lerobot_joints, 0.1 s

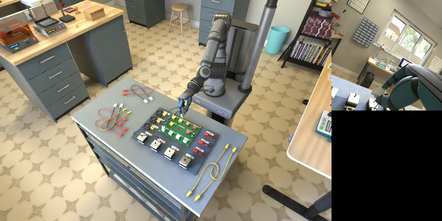R joints -29 -20 -18 140 64 -19 -43, 478 41 1053, 52 15 -84, 83 -32 46, 6, tips 13 26 104, 13 52 105, 6 37 53. Torso joints 511. Base. Camera 1006 405 1758, -51 -45 -73, -62 78 -5
{"j1.pos": -28.5, "j2.pos": -19.6, "j3.pos": -17.9, "j4.pos": 139.9, "j5.pos": 64.3, "j6.pos": -18.9, "j7.pos": -43.3, "grip.pos": 7, "thumb_x.pos": 12.7, "thumb_y.pos": 26.3, "thumb_z.pos": 104.1, "index_x.pos": 13.3, "index_y.pos": 52.0, "index_z.pos": 105.0, "middle_x.pos": 5.5, "middle_y.pos": 37.5, "middle_z.pos": 52.8, "t1.pos": 510.9, "forward.pos": 0.0, "left.pos": 0.0, "turn_left.pos": 0.0}

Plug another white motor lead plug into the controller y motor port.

{"j1.pos": -31.8, "j2.pos": -19.0, "j3.pos": -23.2, "j4.pos": 139.8, "j5.pos": 48.3, "j6.pos": -14.9, "j7.pos": -40.1, "grip.pos": 0, "thumb_x.pos": 14.0, "thumb_y.pos": 36.0, "thumb_z.pos": 101.2, "index_x.pos": 14.6, "index_y.pos": 42.8, "index_z.pos": 102.1, "middle_x.pos": 5.5, "middle_y.pos": 37.6, "middle_z.pos": 52.8, "t1.pos": 510.9, "forward.pos": 0.0, "left.pos": 0.0, "turn_left.pos": 0.0}
